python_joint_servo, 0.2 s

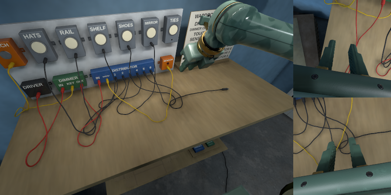R joints 97 70 -75 123 103 -99 84, 503 -313 202, 53 1 -85, -1 -100 -2, 26. L joints 137 67 -122 122 102 -81 79, 506 319 203, 52 1 -85, 0 -100 -1, 27. Torso joints 312. Base. Head -20 45. Camera 152 -28 471, 66 -24 -71, -34 -94 0
right.servo_j([1.700, 1.222, -1.317, 2.150, 1.790, -1.720, 1.468])
right.gripper.move(0.026)
left.servo_j([2.394, 1.175, -2.126, 2.128, 1.773, -1.406, 1.378])
left.gripper.move(0.027)
torso.move(0.312)
base.move(0.000, 0.000, 0.000)
head.move(-0.348, 0.786)

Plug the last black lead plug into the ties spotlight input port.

right.servo_j([1.694, 1.237, -1.334, 2.146, 1.761, -1.747, 1.562])
right.gripper.move(0.046)
